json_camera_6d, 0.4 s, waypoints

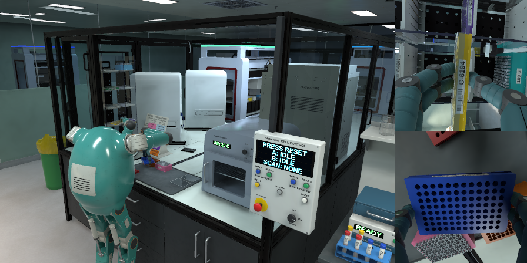R -409 225 2378, 3 96 28, -42 -24 87, 120, tips 0 -69 146, 12 68 147, -12 68 147. L -615 -73 2398, -48 -11 87, 9 98 17, 11, tips 0 14 145, 12 -14 146, -12 -15 146. Base. Camera 938, 1 -96 -26
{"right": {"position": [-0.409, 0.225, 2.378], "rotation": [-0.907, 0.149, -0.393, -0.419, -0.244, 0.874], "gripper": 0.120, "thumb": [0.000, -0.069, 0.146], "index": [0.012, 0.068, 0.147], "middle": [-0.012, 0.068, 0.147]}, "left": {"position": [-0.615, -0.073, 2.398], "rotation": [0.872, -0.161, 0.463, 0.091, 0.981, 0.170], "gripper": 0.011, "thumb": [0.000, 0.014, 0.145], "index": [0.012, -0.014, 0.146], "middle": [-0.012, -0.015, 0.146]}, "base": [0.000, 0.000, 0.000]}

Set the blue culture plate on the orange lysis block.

{"right": {"position": [-0.440, 0.210, 2.428], "rotation": [-0.653, 0.234, -0.720, -0.757, -0.189, 0.625], "gripper": 0.105, "thumb": [0.000, -0.048, 0.150], "index": [0.012, 0.052, 0.151], "middle": [-0.012, 0.052, 0.150]}, "left": {"position": [-0.615, -0.073, 2.397], "rotation": [0.872, -0.161, 0.462, 0.091, 0.981, 0.171], "gripper": 0.000, "thumb": [0.000, -0.003, 0.137], "index": [0.012, 0.001, 0.140], "middle": [-0.012, -0.001, 0.141]}, "base": [0.000, 0.000, 0.000]}
